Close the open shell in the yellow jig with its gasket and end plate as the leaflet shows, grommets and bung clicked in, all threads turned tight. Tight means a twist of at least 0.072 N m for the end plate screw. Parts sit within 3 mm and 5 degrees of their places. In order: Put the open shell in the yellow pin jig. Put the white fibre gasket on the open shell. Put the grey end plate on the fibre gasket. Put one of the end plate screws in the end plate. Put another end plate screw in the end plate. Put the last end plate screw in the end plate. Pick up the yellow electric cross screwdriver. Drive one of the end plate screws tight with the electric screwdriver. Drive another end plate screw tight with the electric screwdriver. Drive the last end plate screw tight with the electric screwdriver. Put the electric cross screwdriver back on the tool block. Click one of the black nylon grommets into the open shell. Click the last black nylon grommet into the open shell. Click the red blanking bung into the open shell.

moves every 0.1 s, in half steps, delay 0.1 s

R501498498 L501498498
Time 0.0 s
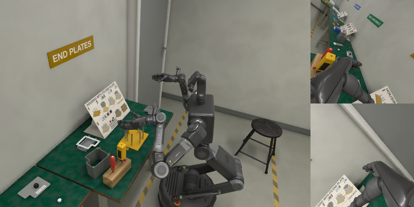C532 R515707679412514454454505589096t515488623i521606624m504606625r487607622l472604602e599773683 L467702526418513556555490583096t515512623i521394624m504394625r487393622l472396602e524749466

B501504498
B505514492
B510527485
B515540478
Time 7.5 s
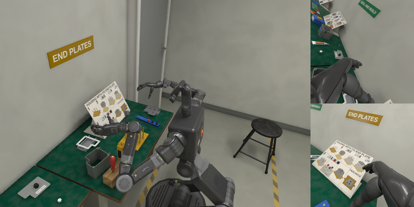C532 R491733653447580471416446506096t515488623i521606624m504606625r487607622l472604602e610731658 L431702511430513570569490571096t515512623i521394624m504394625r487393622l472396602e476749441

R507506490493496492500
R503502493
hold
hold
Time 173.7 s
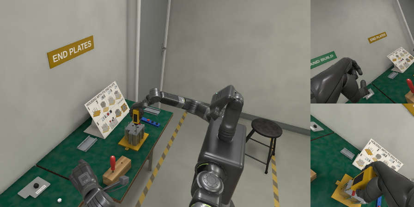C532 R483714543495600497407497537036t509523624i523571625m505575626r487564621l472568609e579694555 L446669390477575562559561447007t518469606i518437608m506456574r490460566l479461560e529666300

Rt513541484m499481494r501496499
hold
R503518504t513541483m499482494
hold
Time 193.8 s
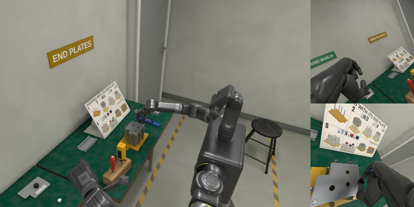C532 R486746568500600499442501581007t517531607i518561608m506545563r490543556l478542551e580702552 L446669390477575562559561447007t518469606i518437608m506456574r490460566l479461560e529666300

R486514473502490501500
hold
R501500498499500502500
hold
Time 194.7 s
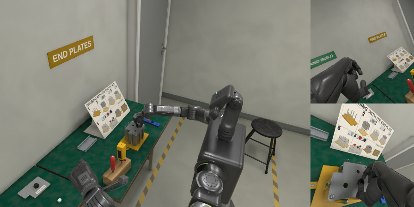C532 R485748565500600500439500579007t517531607i518561608m506545563r490543556l478542551e580703551 L446669390477575562559561447007t518469606i518437608m506456574r490460566l479461560e529666300

hold
hold
hold
R503502499t501510495i502489494l500499500
R503506499t501516491i503484490
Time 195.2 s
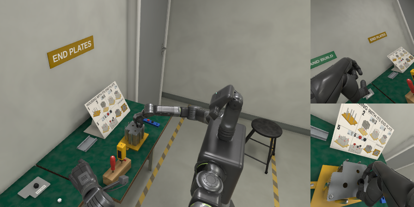C532 R485749565500600500439500579007t517531607i518561608m506545563r490543556l478542551e580703551 L446669390477575562559561447007t518469606i518437608m506456574r490460566l479461560e529666300

R502508501
R502508501t502518490i503482489
R502510501
R502512501
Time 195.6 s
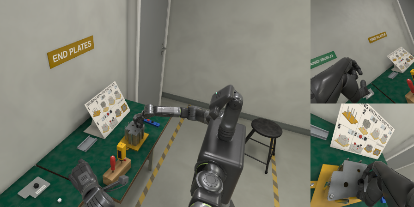C532 R485751565500600500439500579007t517531607i519561608m506545563r490543556l478541551e580704551 L446669390477575562559561447007t518469606i518437608m506456574r490460566l479461560e529666300

R502516501t502519489i503482489e500500500
R502522501t502521488i503480488
R502526501t503521488
R502530501i504480488
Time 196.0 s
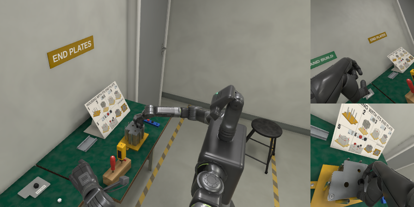C532 R485751565498600500439499579007t516531607i519561608m506545563r490543556l478541551e580704551 L447669390477575562559561447007t518469606i518437608m506456574r490460566l479461560e529666300

hold
hold
hold
R504520502
R504512502
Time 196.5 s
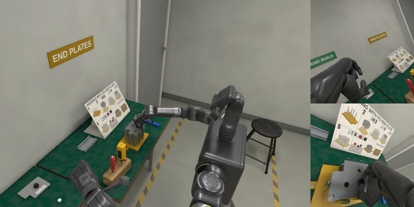C532 R485751565498600500439499579007t516531607i518561608m506545563r490543556l478541551e580704551 L447669390477575562559561447007t518469606i518437608m506456574r490460566l479461560e529666300

R502504501
R503498499t503516492i503485492
Rt501506497i501494497
R503498499t500499500i500501500
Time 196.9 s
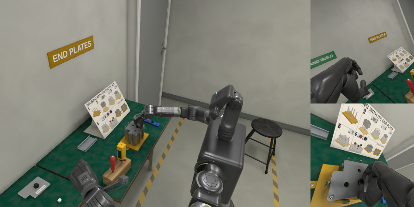C532 R485751565500600500439500579007t516531607i518561608m506545563r490543556l478541551e580704551 L446669390477575562559561447007t518469606i518437608m506456574r490460566l479461560e529666300

Rt500498500
Rt500497500i500502500
Rt500497500i500503500
Rt500496500i499506500m500500502r500499501l500499501
Rt500498500m500499505r500500503l501499504
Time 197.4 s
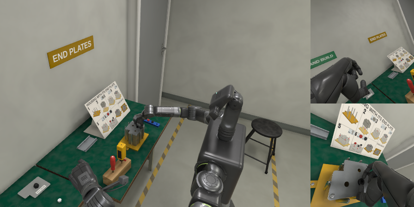C532 R485751565500600500439500579012t516528607i518564608m506545563r490543556l478541551e580704551 L446669390477575562559561447007t518469606i518437608m506456574r490460566l479461560e529666300

Rm500498507r500499504l501499503
Rt501500499m500499507r500499503l501499505
Rm500500505r500497504
Rm500501503r500498504l501499504
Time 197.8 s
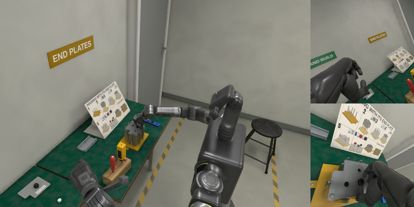C532 R485751565500600500439500579014t517526607i517568608m506543570r490542560l478540555e580704551 L446669390477575562559561447007t518469606i518437608m506456574r490460566l479461560e529666300

Rl500500502
Rm500500501r500500502l500500502
Rm500500501r500500502
hold
R502490501
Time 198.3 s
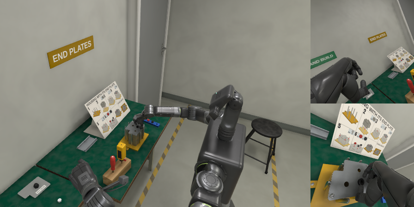C532 R485751565500600500439500579015t517526606i517568608m506544574r490540565l478539560e580704551 L446669390477575562559561447007t518469606i518437608m506456574r490460566l479461560e529666300

R502476501
R505462513500504500500
R512456535498510499500
R521462561496518498500
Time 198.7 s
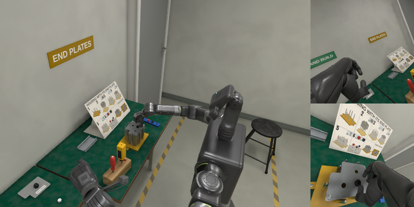C532 R486745568500600499441500581015t517526606i517568608m506544574r490540566l478539560e580701552 L446669390477575562559561447007t518469606i518437608m506456574r490460566l479461560e529666300

R533470587495526496500
R544488601497530496500
R550510602498530499500e519484511
R554536595500528500500
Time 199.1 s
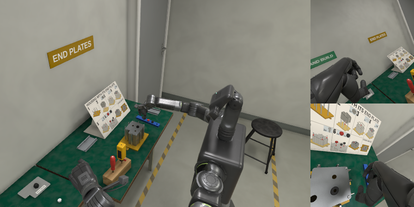C532 R494742586501600497457504590015t517526606i517568608m506544574r490540566l478539560e582698554 L446669390477575562559561447007t518469606i518437608m506456574r490460566l479461560e529666300

R553550588502526501500
R552566576502524501500
R552574572502524501500
R551576565504520500500
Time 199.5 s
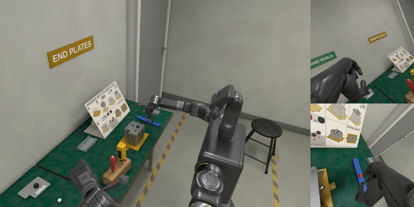C532 R503753601501600497472503596015t517526606i517568608m506544574r490540566l478539560e585699554 L446669390477575562559561447007t518469606i518437608m506456574r490460566l479461560e529666300

R549574559506518501500
R541562549504516500500
R530544535504512502500
R517524519502506501500
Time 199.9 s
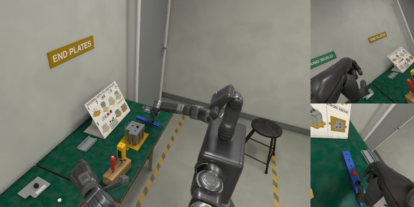C532 R512768613500600499485501599015t517526606i517568608m506544574r490540566l478539560e585703552 L446669391477575562559561447007t518469606i518437608m506456574r490460566l479461560e529666300

hold
R502500501
hold
hold
R502510501
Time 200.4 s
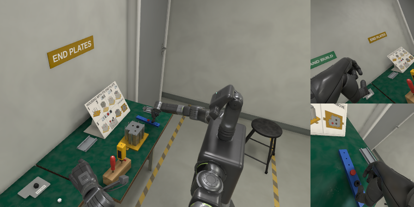C532 R513769614500600500486500599015t517526606i517568608m506544574r490540566l478539560e584704552 L446669390477575562559561447007t518469606i518437608m506456574r490460566l479461560e529666300

R502520501502500501500
R500528500
R500526500
R500524500
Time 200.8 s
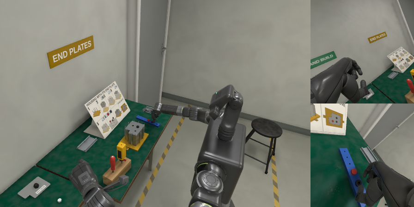C532 R513773615500600500486500599015t517526606i517568608m506544574r490540566l478539560e584705551 L446669390477575562559561447007t518469606i518437608m506456574r490460566l479461560e529666300

R500516500
hold
hold
hold
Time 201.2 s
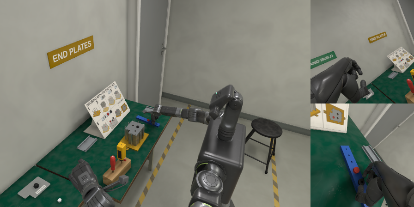C532 R513776615500600500486500599015t517526606i517568608m506544574r490540566l478539560e582707550 L446669390477575562559561447007t518469606i518437608m506456574r490460566l479461560e529666300

Rt500505500i500495499
hold
Ri500495500
Ri500495500
Rt500501500i500495500
